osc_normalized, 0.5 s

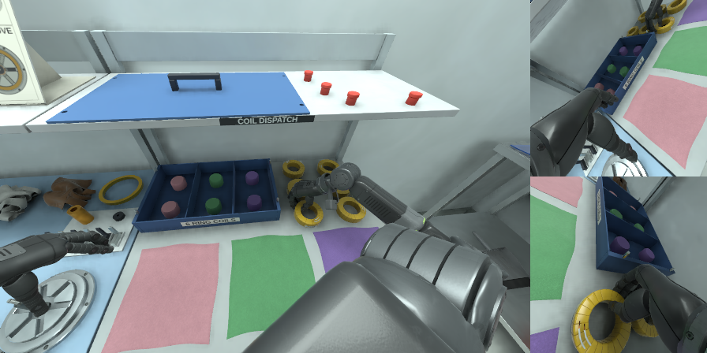R 315 -390 35, 0 0 -100, 85 52 1, 14, tips 17 32 124, 22 62 126, 4 60 125, -13 55 121, -28 56 110. L 369 183 204, 0 0 -100, -53 85 0, 96, tips 15 12 123, 21 -106 124, 4 -106 125, -13 -107 122, -28 -104 102. Base. Head -35 44. Camera 75 -49 591, 57 -42 -71, -58 -82 2

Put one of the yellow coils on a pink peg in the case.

[0.000, 0.002, 0.321, 0.004, 0.008, 0.000, 0.99, 0.000, 0.000, 0.000, 0.000, 0.000, 0.000, 0.000, 0.000, 0.000, 0.000, 0.000, 0.000, 0.000, 0.000, 0.000, 0.000, 0.000, 0.000, 0.000, 0.000, 0.000, -1.00, 0.000, 0.000, 0.000, 0.000, 0.000, 0.000, 0.000, 0.000, 0.000, 0.000, 0.000, 0.000, 0.000, 0.000, 0.000, 0.000, 0.000, 0.000, 0.000, 0.000]
